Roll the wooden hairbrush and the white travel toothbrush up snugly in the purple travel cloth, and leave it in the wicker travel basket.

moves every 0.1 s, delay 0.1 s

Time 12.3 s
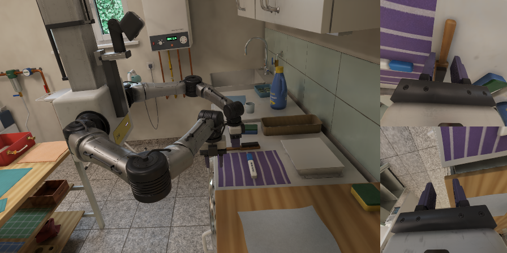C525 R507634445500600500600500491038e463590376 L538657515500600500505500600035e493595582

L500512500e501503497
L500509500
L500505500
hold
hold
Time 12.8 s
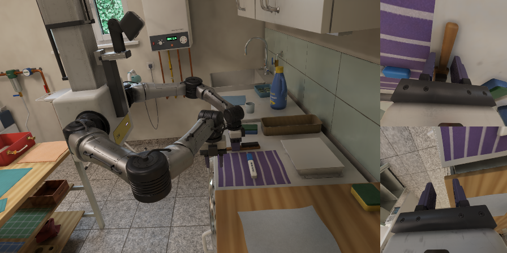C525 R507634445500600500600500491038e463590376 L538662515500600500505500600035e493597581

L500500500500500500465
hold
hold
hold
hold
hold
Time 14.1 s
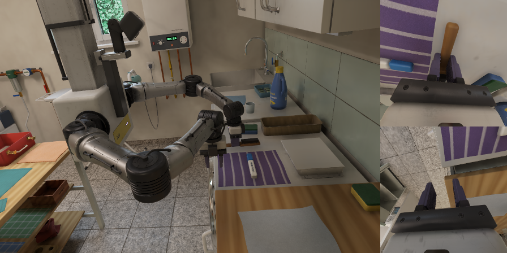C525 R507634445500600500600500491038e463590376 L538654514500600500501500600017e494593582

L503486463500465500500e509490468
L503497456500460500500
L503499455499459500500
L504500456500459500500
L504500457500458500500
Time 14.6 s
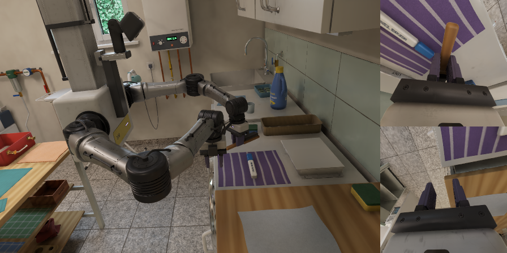C525 R507634445500600500600500491038e463590376 L538645495500600500443500582017e497589565

L504500456500458499500e501499455
Re500501499 L503502457500460499500e498500454
L503509462500465499500e496507459
L502519471500473500500e495512465
L501524485500485500500
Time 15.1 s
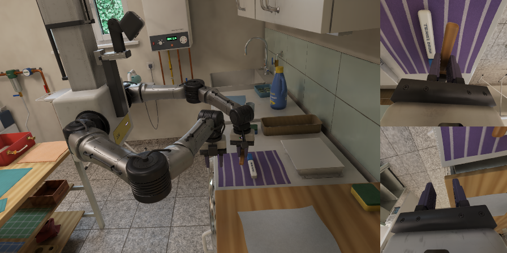C525 R507634445500600500600500491038e463590376 L539647472500600500403500522017e496591541

L501522495
L501520501500499500500
L500516500
L500512500
L500511500500500500510
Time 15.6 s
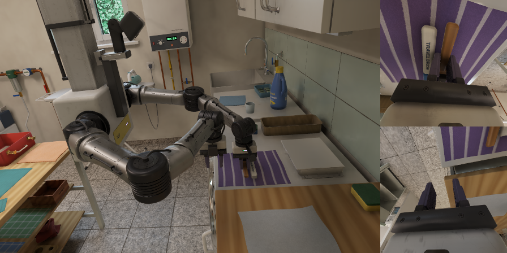C525 R507634445500600500600500491038e463591376 L539658468500600500400500509017e494598535

L500506500500500499506
L500502500
L500500500500500500500
L500500500
hold
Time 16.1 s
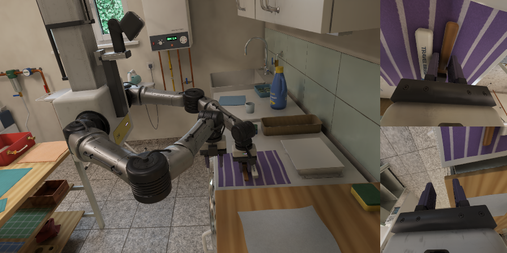C525 R507634445500600500600500491038e463591376 L539661468500600500400500509023e493600534

hold
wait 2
R500502501 L500491500
R501506501 L499481502500500500515
R502511503 L493472512
R503516504 L484471524e507478541
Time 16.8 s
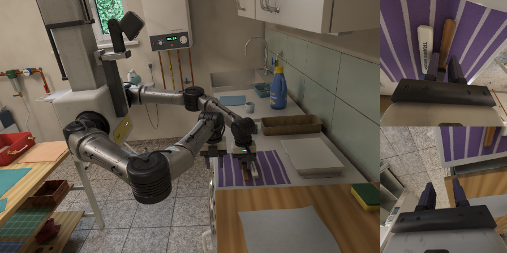C525 R507636445500600500600500491038e463591376 L539656469500600500400500509023e494598535

R503521507 L474481539e506481556
R503525508 L466494549e501488566
R502524506e504508506 L463500553e495493565
R502523504 L463501552e492496561
R502519502500500499500 L466503547e489496555
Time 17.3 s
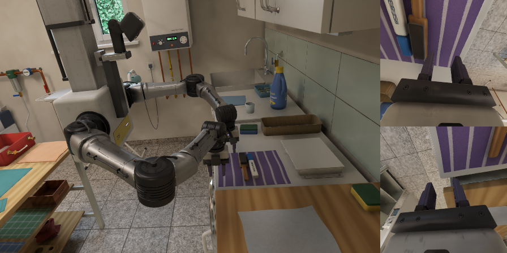C525 R509648448500600500600500491038e465597379 L524649492501600499400501509038e497590565

R501517501 L471507541
R500512500 L482513526
R500507500 L493517510
R501503499 L499512501
L500504499
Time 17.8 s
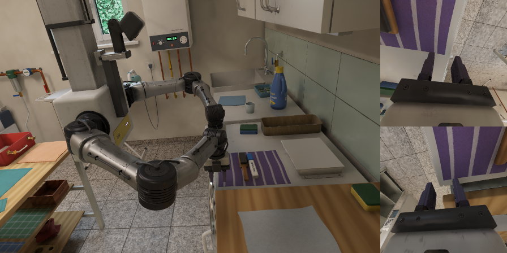C525 R509655449500600500600500491038e466600380 L515654507500600500400500509038e493591584

hold
hold
R506507500 L505507502
R512514499499500499500 L510514504501500499500
R509516499 L507516503
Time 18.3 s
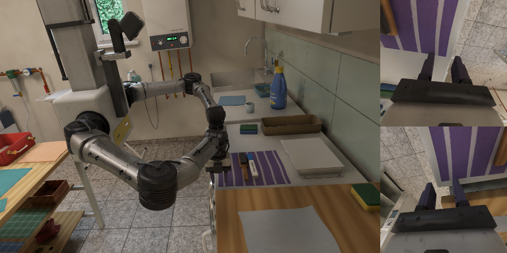C525 R511657448500600500600500491038e466601380 L516657507500600500400500509038e493592584

R503513500 L502513501
R499510500 L500510500
R499508500 L500508500
R501505500 L500505500
R501503500 L500503500
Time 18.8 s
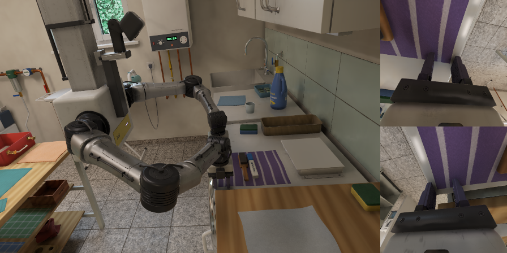C525 R513663448501600499600499491038e467604382 L517663508501600501400501509038e493596583

hold
L500501500
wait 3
R499502500501501501500 L500501501499501500500
L500502500
hold
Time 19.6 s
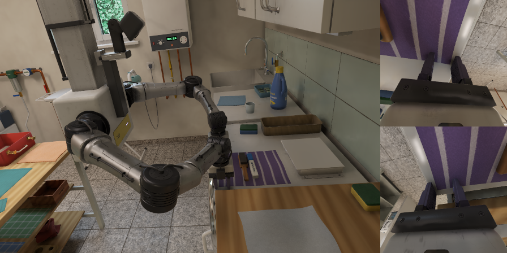C525 R513663448501600500600499491038e467604382 L518663508501600500400501509038e493596583

L499502500
hold
R499502500500500501462 L499502500500500500462
hold
hold
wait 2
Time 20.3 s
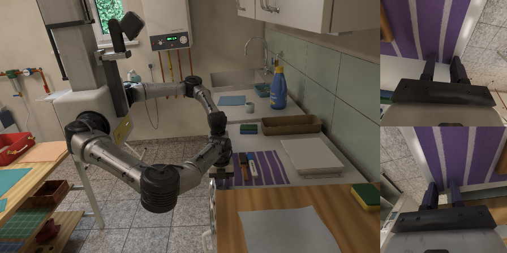C525 R513663448501600501600499490023e467605382 L518663508502600499400502509029e493596583

hold
L498503500
R499503499
hold
R499502500 L499502501
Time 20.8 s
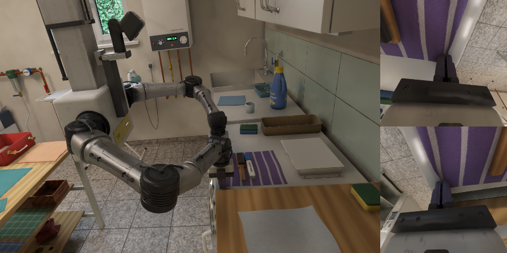C525 R513663448501600501600499491002e466605382 L518663508502600499400502509002e493596583

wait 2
R490500500 L490500501
R479498500 L480498501
R469496500499499500500 L469495501500499501500
R464495500 L464494501
R468495501 L468494501501500502500
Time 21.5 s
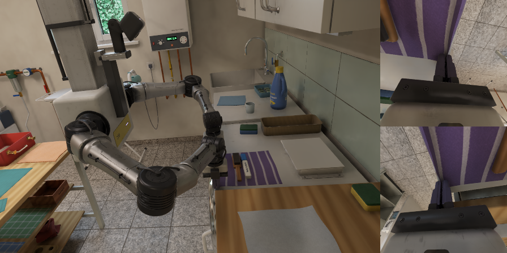C525 R505662449501600500600499491002e464604379 L510662508501600499400501509002e492596586

R477495501500500501500 L477495501
R491492500500500502500 L491492500500500502500
R503486500500500503500 L503486500500500503500
R515478500500500505500 L515479500500500505500e502485497
R523473500500500508500 L523474499500500507500e503485494
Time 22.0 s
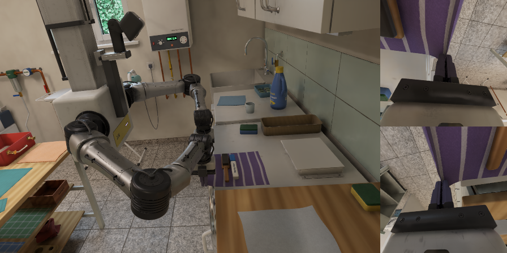C525 R496658449499600500600501491002e462603376 L501657509498600500400498509002e492594588

R530475499500500510500e508491507 L530475499500500510500e504490489
R533481499501500512500e517489520 L533481499501500512500
R535490500501500514500 L535489499501500513500
R535496499500500513500 L535497499501500513500
R532504499500500512500 L532504499501500513500
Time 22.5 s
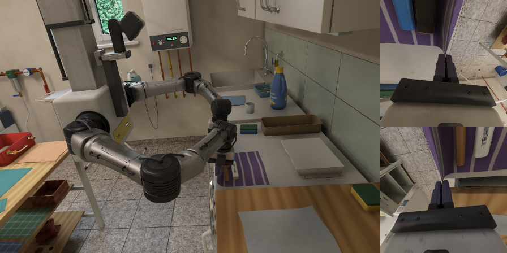C525 R512647448479598502597521492002e470597384 L516647508479598502403479509002e494590581

R527511499500500511500 L527511499501500511500
R521515499500500509500 L521515499500500508500
R516516500500500506500 L516516500500500506500
R512515500500500504500 L512516500501500505500
R509513500500500503536 L509513500501500503536
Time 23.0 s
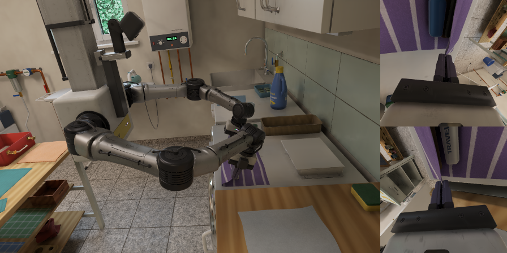C525 R525651447461592503592539492002e478601398 L530651507460592503409460508002e496596567

R505508499 L505508499
L501503500500500500500e501498497
L500500500
hold
hold
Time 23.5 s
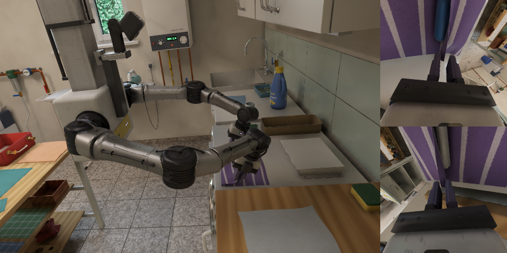C525 R528655447458591503590542492016e479603401 L532655507458591504410457508021e496598563

hold
hold
hold
hold
R507498500500500495500 L508498500500500495500
R517497500500500489500 L518497500500500489500
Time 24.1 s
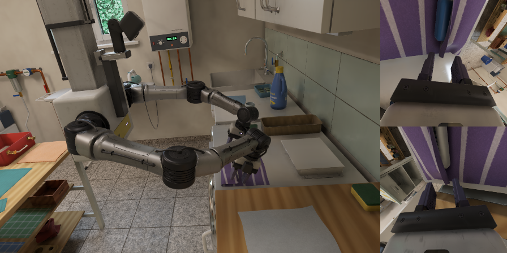C525 R528655447458591503590542492038e479603401 L532655507458591504410458508038e496598563

R532495500499500483500 L532495500499500483500
R544494500499500479500e504489508 L544494499499500478500
R550495499499500478500e507488513 L551494499499500477500
R550498498499500480500 L550497498499500480500
R537504498500500487500 L537505498499500487500
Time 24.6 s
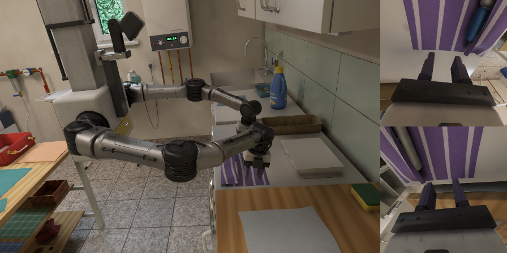C525 R546653446487599501599513491038e481598404 L550652506488599501401488509038e497594560

R522509499500500494500 L521510499500500494500
R509509500 L509509500
L503503500500500499500
R501500500500500499500 L501500500
hold
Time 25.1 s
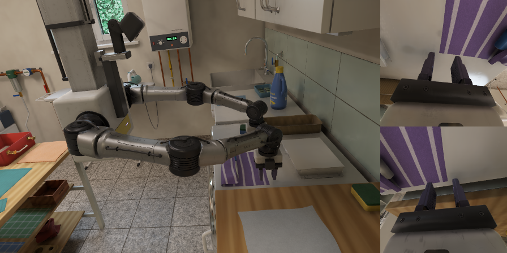C525 R557655445499600500600501491038e483600411 L561655505499600500400499509038e497597552

R499501499 L500501499
R497507499 L498507497
R495513499 L497513496e500504496
R495515499 L498515497
R498514499 L499513499
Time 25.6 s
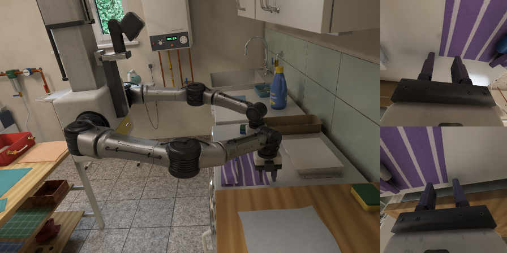C525 R556658445500600500600500491038e483601409 L561658504500600500400500509038e496598552

R500511500 L500511500
R501508501 L501507501
R501505500 L500505501
R500503500 L500503500
L500502500
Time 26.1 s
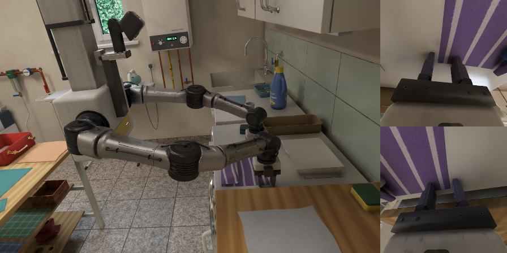C525 R555663445500600500600500491038e483603410 L561663504500600500400500509038e496600551

hold
hold
L499502500500500501500
R499503500499500501500
R499502500499500501462 L499502500500499501462
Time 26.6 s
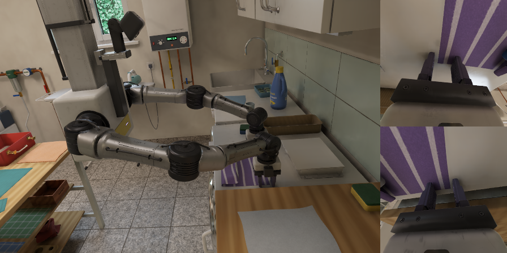C525 R555663445499600500600501491038e483603410 L561663504499600500400499509038e496601550

hold
hold
hold
L499502500
R500502499
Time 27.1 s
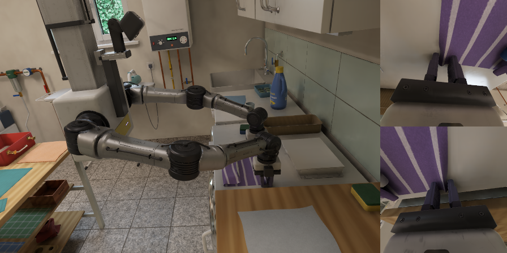C525 R555663445498600500600501491016e483603411 L561663504498600500400498508019e496601549

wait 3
L499503500
hold
hold
R496493500500501497500 L496494500500501497500
R492484500500501494500 L492484500500501494500
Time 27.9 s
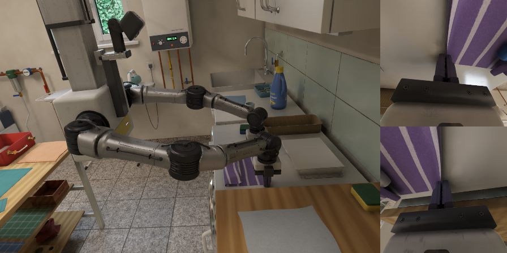C525 R556663445499600500600501491002e483603411 L561663504498600500400498508002e496601549

R486472500500500491500 L487472501500500491500
R481466501500500488500 L482465501500500487500
R473466501500500484500 L473466502500501484500
R466472502499500482500 L465471502499501482500e492472545
R459480502499500480500 L459479502498500480500e490474540
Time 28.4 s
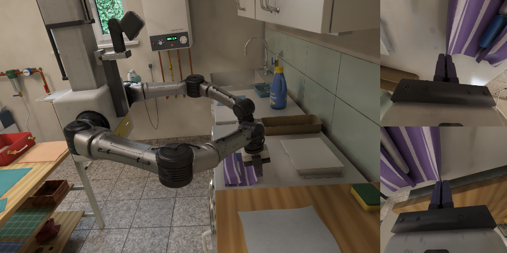C525 R547649445519598498598481491002e476597394 L553649504519598499402519509002e496590570

R456488503499500478500 L456487502499500478500e490482533
R455498502499500477500 L455498503499500477500
R456507502499500478500 L456507502499500478500
R462515502499500480500 L461515502499500480500
R469520502499500483500 L469519502499500483500
